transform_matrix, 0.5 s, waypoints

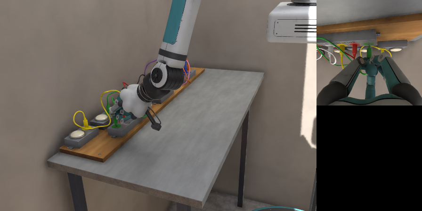R 584 344 85, 78 -14 -61, 59 49 64, 17, tips 0 19 115, -3 4 131, 3 9 145, 14 -15 90, -11 -1 145. Base. Camera 78 1074 473, 41 -83 -38, -91 -42 -5
matrix: -0.215 0.592 0.777 0.584 0.860 0.492 -0.137 0.344 -0.463 0.638 -0.615 0.085; gripper: 0.017; thumb: 0.000 0.019 0.115; index: -0.003 0.004 0.131; middle: 0.003 0.009 0.145; ring: 0.014 -0.015 0.090; little: -0.011 -0.001 0.145
base: 0.000 0.000 0.000

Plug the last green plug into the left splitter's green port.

matrix: -0.215 0.593 0.776 0.582 0.860 0.492 -0.138 0.343 -0.463 0.638 -0.615 0.077; gripper: 0.019; thumb: 0.000 0.024 0.110; index: -0.014 0.004 0.119; middle: -0.006 0.001 0.137; ring: 0.012 -0.017 0.093; little: 0.001 0.006 0.137
